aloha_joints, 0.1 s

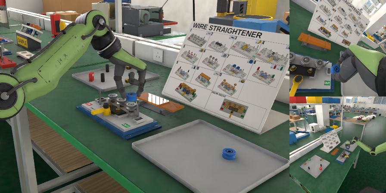R joints 23 20 97 -87 28, 580 -330 112, 0 -2 -100, 85 -52 1, 15, tips 15 25 124, 15 66 125, 7 45 63, -11 43 56. Torso joints 732. Base. Camera -50 -900 423, 72 60 -35, 64 -77 1
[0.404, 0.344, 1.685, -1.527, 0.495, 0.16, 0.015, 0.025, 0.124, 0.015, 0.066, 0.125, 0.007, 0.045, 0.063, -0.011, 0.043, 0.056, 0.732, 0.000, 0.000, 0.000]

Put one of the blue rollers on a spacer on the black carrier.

[0.422, 0.241, 1.695, -1.519, 0.356, 0.00, 0.016, 0.041, 0.119, 0.017, 0.051, 0.120, 0.007, 0.045, 0.063, -0.011, 0.043, 0.056, 0.732, 0.000, 0.000, 0.000]
